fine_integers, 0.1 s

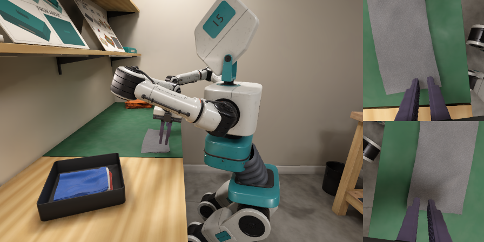R 455 -154 52, 9 16 -98, 89 43 15, 16. L 339 84 53, 17 -3 -98, -89 -42 -14, 16. Base. Camera -77 876 443, 36 -88 -31, -92 -39 2
45490,-15364,5205,-16541,-26453,-2858,1569,33949,8404,5265,-25808,16479,-2455,1629,0,0,0

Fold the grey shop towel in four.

46514,-13915,4415,-16487,-26296,-1922,1569,35861,8518,4375,-26275,16731,-1877,1628,-1,-1,-3
